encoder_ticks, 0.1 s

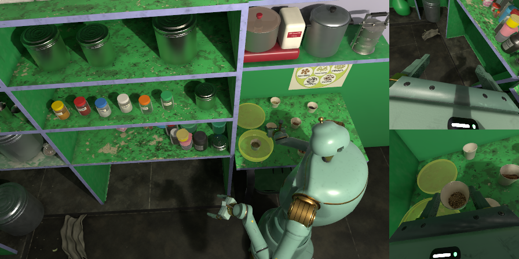R joints -13 17 -8 122 -7 -100 -80, 354 -399 142, 46 -69 -56, -83 -55 -1, 69. L joints -5 42 -23 126 15 -67 -113, 435 273 173, 82 0 -57, 0 -100 0, 110. Torso joints 509. Base. Camera 146 817 1800, 32 -48 -82, -87 -49 -6
1895,2241,1955,3433,1966,908,1142,69,1996,2526,1787,3481,2223,1283,758,110,509,0,0,2048

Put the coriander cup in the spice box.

1938,2181,1882,3405,1912,878,1153,65,1996,2527,1787,3482,2223,1285,758,110,509,0,0,2048
